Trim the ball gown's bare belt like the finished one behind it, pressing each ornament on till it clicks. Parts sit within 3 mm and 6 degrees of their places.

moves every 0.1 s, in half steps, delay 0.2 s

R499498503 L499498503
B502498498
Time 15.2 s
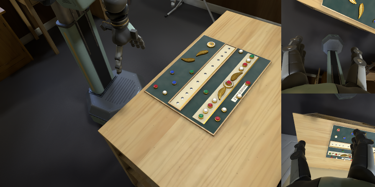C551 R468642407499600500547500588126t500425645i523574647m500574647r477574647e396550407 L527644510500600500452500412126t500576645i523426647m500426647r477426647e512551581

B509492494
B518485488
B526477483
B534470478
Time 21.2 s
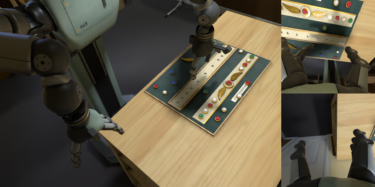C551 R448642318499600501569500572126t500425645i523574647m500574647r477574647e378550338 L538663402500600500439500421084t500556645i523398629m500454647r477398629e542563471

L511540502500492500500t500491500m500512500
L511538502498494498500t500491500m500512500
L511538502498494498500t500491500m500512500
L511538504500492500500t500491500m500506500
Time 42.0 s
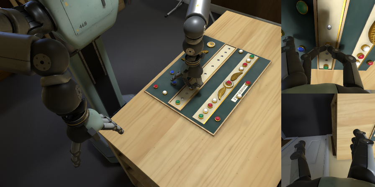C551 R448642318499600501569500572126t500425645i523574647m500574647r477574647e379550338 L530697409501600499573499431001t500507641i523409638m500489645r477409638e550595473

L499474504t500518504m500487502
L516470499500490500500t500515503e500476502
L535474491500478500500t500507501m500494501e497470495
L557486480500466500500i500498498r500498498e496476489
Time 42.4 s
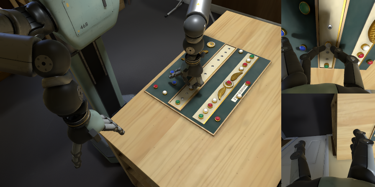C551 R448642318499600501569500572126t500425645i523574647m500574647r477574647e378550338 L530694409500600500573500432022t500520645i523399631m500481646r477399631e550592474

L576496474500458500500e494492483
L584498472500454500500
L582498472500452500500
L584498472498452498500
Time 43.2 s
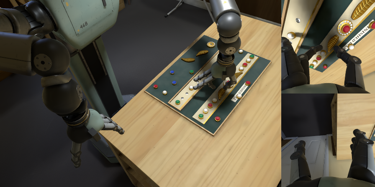C551 R448642318499600501569500572126t500425645i523574647m500574647r477574647e378550338 L563691398499600500599501489030t500525645i523399631m500477647r477399631e547592464

L554504483500468498500
L535502491500480498500
L520500496500490498500
hold
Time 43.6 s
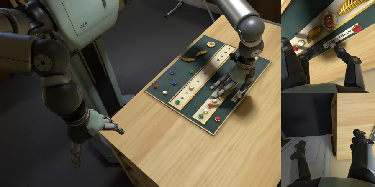C551 R448642318499600501569500572126t500425645i523574647m500574647r477574647e378550338 L576692393499600500599501517030t500525645i523399631m500477647r477399631e543596454

hold
hold
hold
L498498502500498500500
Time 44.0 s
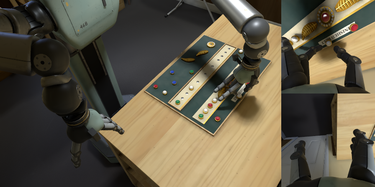C551 R448642318499600501569500572126t500425645i523574647m500574647r477574647e378550338 L578692392500600500598500519030t500525645i523399631m500477647r477399631e542597453

hold
hold
hold
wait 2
L499500504
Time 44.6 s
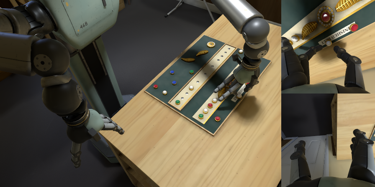C551 R448642318499600501569500572126t500425645i523574647m500574647r477574647e378550338 L578693392500600500598500520030t500525645i523399631m500477647r477399631e542597453

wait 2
L497498505
hold
L498500502
L500510502
L501522504
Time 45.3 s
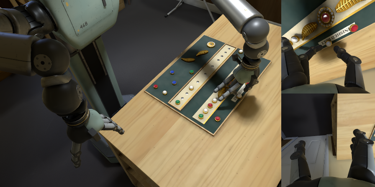C551 R448642318499600501569500572126t500425645i523574647m500574647r477574647e378550338 L578693392500600500598500520030t500525645i523399631m500477647r477399631e543597454

L499526504
L499524504t500497500i500498498m500502500r500498498
L498524502t500494500m500505500
L498522502m500505500
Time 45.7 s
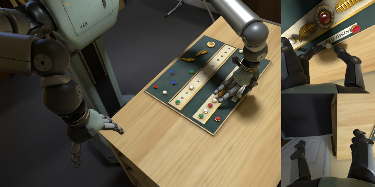C551 R448642318499600501569500572126t500425645i523574647m500574647r477574647e378550338 L578697392500600500598500520030t500525645i523399631m500477647r477399631e542600452

Lt500494500m500506500
L496506503t500495500m500505500
Lt500494500m500506500
Lt500497499i500498498m500503499r500498498
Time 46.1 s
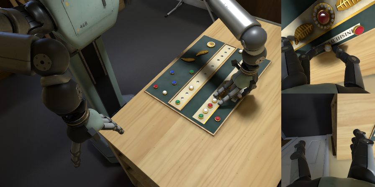C551 R448642318499600501569500572126t500425645i523574647m500574647r477574647e378550338 L579700392500600500598500520020t500520645i523400631m500482647r477400631e541602451

L496506503t500498499i500499499r500499499
hold
Li500500499r500500499
L495504503
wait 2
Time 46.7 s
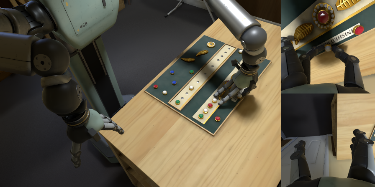C551 R448642318499600501569500572126t500425645i523574647m500574647r477574647e378550338 L579700392500600500598500520019t500519645i523402633m500483647r477402633e541602451

L496498503
L496492503
L496480503i500496497r500496497
L497466507498502500500
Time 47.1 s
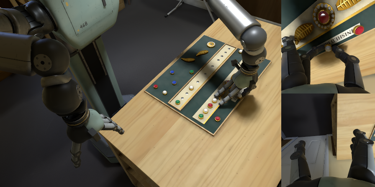C551 R448642318499600501569500572126t500425645i523574647m500574647r477574647e378550338 L579700392500600500598500520019t500519645i523404635m500483647r477404635e541601452

L493460526498510500500
L490462549500522500500
L487474572500534500500e533466579
L483490594500542500500e532470595
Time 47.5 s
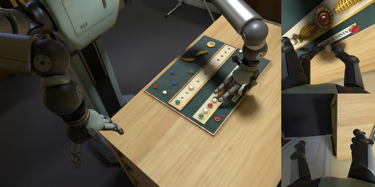C551 R448642318499600501569500572126t500425645i523574647m500574647r477574647e378550338 L578693395500600500599500515019t500519645i523401632m500483647r477401633e546595460

L481498602500546500500e527478601
L481498602500548502500
L480500598500548502500
L480500598500548500500
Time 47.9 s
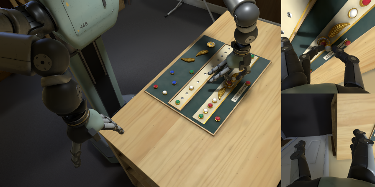C551 R448641318499600501569500572126t500425645i523574647m500574647r477574647e378549337 L574691415500600500598499482019t500519645i523401632m500483647r477401632e552589483

L480500600500548500500
L482500598500546500500
L483504583502540502500
L487508564502532502500
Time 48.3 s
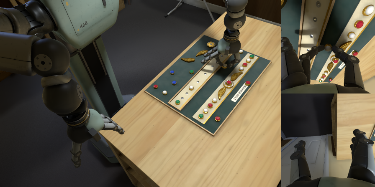C551 R448642318499600501569500572126t500425645i523574647m500574647r477574647e378550337 L571691434500600499588499452019t500519645i523401632m500483647r477401632e553588500

L491506543500520500500
L495504524500510500500e497496513
L496500509
L498498502500502500500
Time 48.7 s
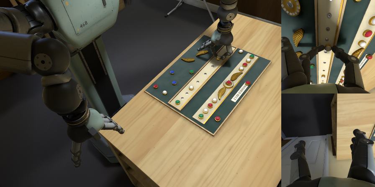C551 R448642318499600501569500572126t500425645i523574647m500574647r477574647e378550337 L568693449500600499573500432019t500519645i523401632m500483647r477401632e551588514

hold
hold
hold
hold
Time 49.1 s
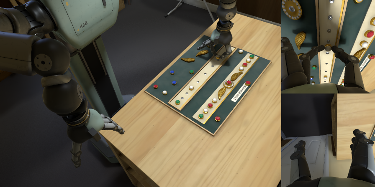C551 R448642318499600501569500572126t500425645i523574647m500574647r477574647e378550338 L568693450500600500572500431019t500519645i523401632m500483647r477401632e551588514

hold
hold
hold
L498498498
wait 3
L503512505
L508524509
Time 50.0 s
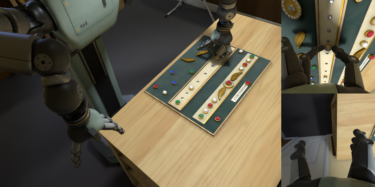C551 R448642318499600501569500572126t500425645i523574647m500574647r477574647e378550337 L568693450500600500572500431019t500519645i523401632m500483647r477401632e551588514

L506526507
L501518504
L498508502
hold
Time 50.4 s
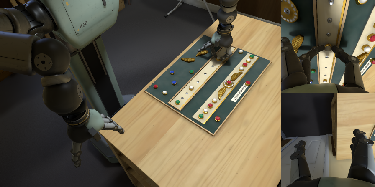C551 R448642318499600501569500572126t500425645i523574647m500574647r477574647e378550337 L570698451500600500572500431019t500519645i523401632m500483647r477401632e551590514

L498500500
hold
L498500500
hold
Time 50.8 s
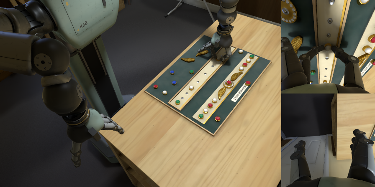C551 R448642318499600501569500572126t500425645i523574647m500574647r477574647e378550337 L569698451500600500572500431018t500519645i523401632m500483647r477401632e551590514

hold
L498498500t500499500m500501500
Lt500499500m500501500
L498498500t500501500m500499500
hold
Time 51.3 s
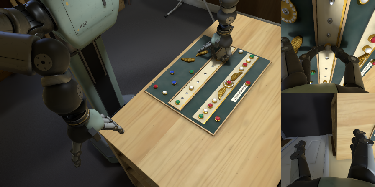C551 R448642318499600501569500572126t500425645i523574647m500574647r477574647e378550337 L569698451500600500572500431019t500519645i523401632m500482647r477401632e551590514

Lt500502500m500499500
L498496500t500493498i500497497m500511496r500497497
L498482500t500477490i500500499m500534483r500500499
L498468500t500465480i500503502m500549465r500503502
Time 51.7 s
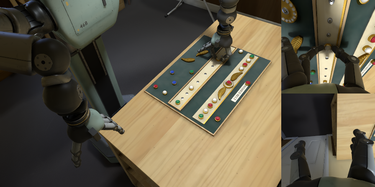C551 R448642318499600501569500572126t500425645i523574647m500574647r477574647e378550338 L569698451500600500572500431019t500519645i523400632m500482647r477400632e551590514

L496474503t500464476i500506504m500549459r500505504
L496490503t500471480i500505504m500540465r500505504
L497500505t500508505i500491492m500492506r500491492
Lt500505505m500494506
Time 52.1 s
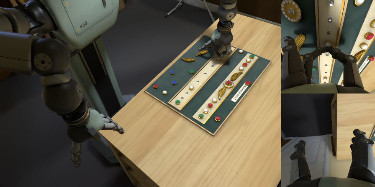C551 R448642318499600501569500572126t500425645i523574647m500574647r477574647e378550338 L569694451500600499572500431000t500507640i523409639m500496641r477408638e551589515

Lt500504503m500499502r500490492
L498502502t500486493i500496496m500523486r500496497
L498510500t500500501i500498498m500498501r500496496
L498512500m500494503r500497497
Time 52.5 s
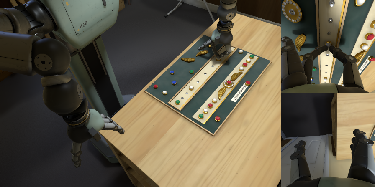C551 R448642318499600501569500572126t500425645i523574647m500574647r477574647e378550338 L569694451500600500572500431000t500510643i523403634m500496644r477401632e551589515

Li500496497
L498498500m500494503
Lm500493503
Li500496496
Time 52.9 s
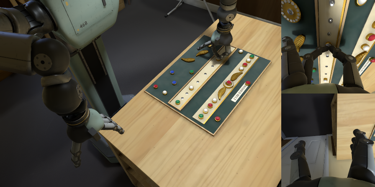C551 R448642318499600501569500572126t500425645i523574647m500574647r477574647e378550337 L569696451500600500572500431000t500511645i523404635m500495644r477398630e551589515

Li500496496m500498501
Lm500501500
L498500502
L496506503
L497514505
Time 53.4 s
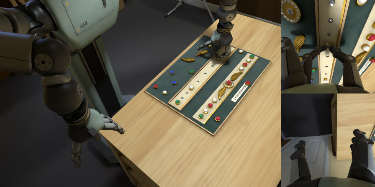C551 R448642318499600501569500572126t500425645i523574647m500574647r477574647e378550338 L569696451500600500572500431005t500511645i523401633m500489647r477398629e551590515

L497524505
L497534505502498500500
L497534505m500501500
Lt500501501
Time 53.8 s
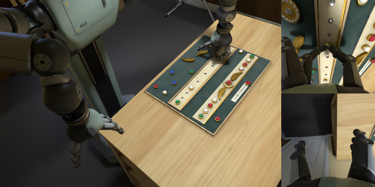C551 R448641318499600501569500572126t500425645i523574647m500574647r477574647e378550337 L569697451500600499572499431004t500511644i523401633m500489646r477398629e551590515

Lm500502501
L495532507
L495530507t500507502m500498502
L495516507t500512502m500493502
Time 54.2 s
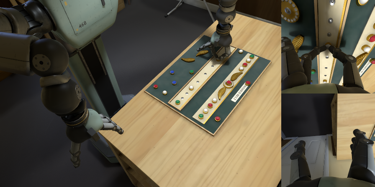C551 R447642318499600501569500572126t500425645i523574647m500574647r477574647e379550337 L569697451501600500573499431004t500511644i523401633m500489645r477398629e551590514

L495502507t500517502m500488503
L497484505t500517501m500484503
L497470507500502500500t500509500m500482503
L508468509500514500500t500501500m500495500
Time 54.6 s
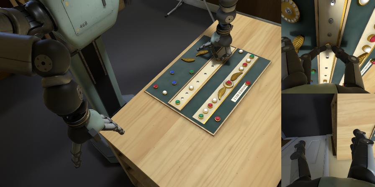C551 R448642318499600501569500572126t500425645i523574647m500574647r477574647e379550338 L569696451500600500573500431026t500524646i523401633m500481647r477398629e551590515

L524476509500526500500t500497499m500501499
L544488513500540500500m500504499
L557494519500554500500e501488494
L564496521500558500500
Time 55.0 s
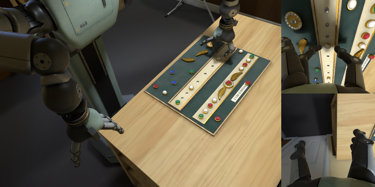C551 R448641318499600501569500572126t500425645i523574647m500574647r477574647e378550338 L573692453500600500563500422033t500526645i523401633m500475647r477398629e551589516

L564496521500558500500t500499500e503504487
L562498524500560500500
L560500522500558498500
L551500518500550498500
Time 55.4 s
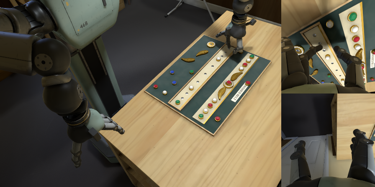C551 R448642318499600501569500572126t500425645i523574647m500574647r477574647e378550338 L589691458499600500518500402030t500525645i523401633m500477647r477398629e551588514

L540502514500540500500e506514478
L524504509500526500500
L512502508500514498500
L505498503500506498500
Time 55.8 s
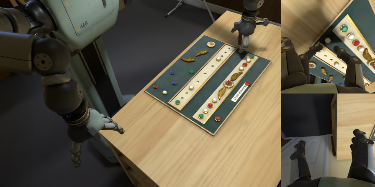C551 R448641318499600501569500572126t500425645i523574647m500574647r477574647e378550338 L598692461499600500488500401030t500524645i523401633m500477647r477398629e552589511

hold
hold
hold
hold
L498512498
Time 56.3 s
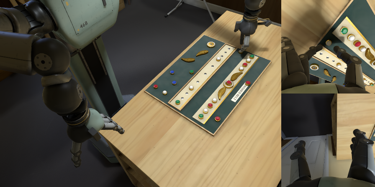C551 R448642318499600501569500572126t500425645i523574647m500574647r477574647e378550338 L599692462500600500485500401030t500524645i523401633m500477647r477398629e552589511

L497524496
L497528496
L498524498500502500500t500499500m500502500
L498524500t500496500m500505500
